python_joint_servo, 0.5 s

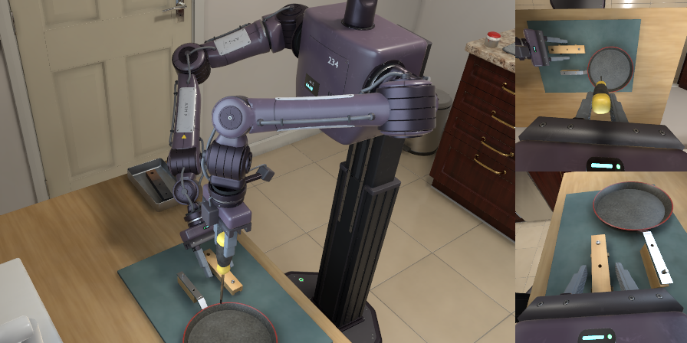R joints 72 18 -114 77 -19 18 -123, 466 106 34, -7 73 -68, 100 9 0, 52. L joints 124 38 -126 87 -77 26 134, 544 265 290, 0 0 -100, 0 100 0, 29. Torso joints 828. Base. Camera 925 927 1042, -45 -67 -60, -86 51 7
right.servo_j([1.261, 0.319, -1.996, 1.341, -0.328, 0.311, -2.150])
right.gripper.move(0.052)
left.servo_j([2.160, 0.666, -2.205, 1.521, -1.348, 0.461, 2.330])
left.gripper.move(0.029)
torso.move(0.828)
base.move(0.000, 0.000, 0.000)

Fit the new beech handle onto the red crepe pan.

right.servo_j([1.260, 0.315, -1.996, 1.336, -0.329, 0.312, -2.149])
right.gripper.move(0.000)
left.gripper.move(0.000)
